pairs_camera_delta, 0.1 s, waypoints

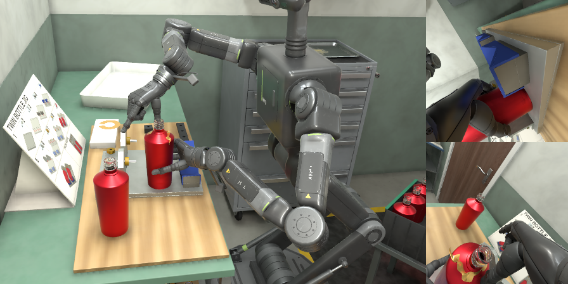R -207 -41 1237, -20 92 33, -73 9 -68, 72, tips 15 -12 123, 15 106 124, 6 44 74, -10 40 66, -21 39 60. L -169 67 1293, -96 26 5, 7 44 -90, 71, tips 16 -4 125, 21 -93 128, 5 -86 126, -13 -90 121, -28 -105 102. Base. Camera 762, 5 -89 -46

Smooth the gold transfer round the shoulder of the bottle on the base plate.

R: position x=-2 y=-12 z=-15 rotation rx=-0.2 ry=+0.2 rz=+0.4 grip=-1 thumb thumb_x=+0 thumb_y=+0 thumb_z=+0 index index_x=+0 index_y=+0 index_z=+0 middle middle_x=+0 middle_y=+0 middle_z=+0 ring ring_x=+0 ring_y=+0 ring_z=+0 little little_x=+0 little_y=+0 little_z=+0 | L: position x=+0 y=-1 z=+0 rotation rx=-0.1 ry=+0.2 rz=-0.4 grip=-16 thumb thumb_x=+0 thumb_y=-50 thumb_z=-9 index index_x=-1 index_y=+27 index_z=+0 middle middle_x=+0 middle_y=+22 middle_z=-5 ring ring_x=+0 ring_y=+0 ring_z=+0 little little_x=+1 little_y=+1 little_z=+1 | base forward=+0 left=+0 turn_left=+0.0
